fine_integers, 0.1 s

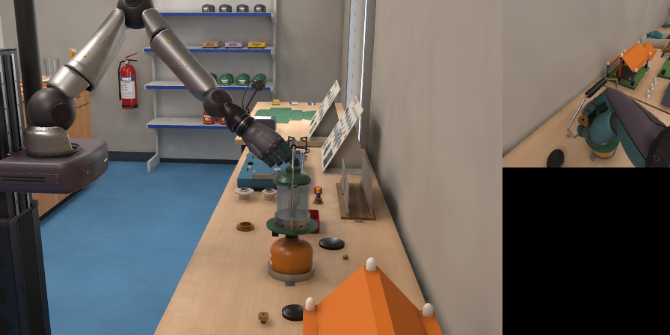R 659 30 278, 63 31 -71, 44 -90 0, 8, tips 15 31 124, 15 62 125, 7 45 62, -10 43 56, -22 42 51. Base. Camera 679 -1325 632, -9 96 -27, 100 9 0
65941,3028,27770,-26801,-6211,-11103,763,1505,3077,12398,1537,6165,12515,656,4516,6238,-1008,4337,5555,-2203,4220,5066,0,0,0

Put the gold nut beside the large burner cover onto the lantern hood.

65969,3028,27286,-26797,-6212,-11112,0,1618,4107,12130,1730,5086,12146,653,4518,6231,-1021,4365,5543,-2165,4219,5059,2,-4,-4
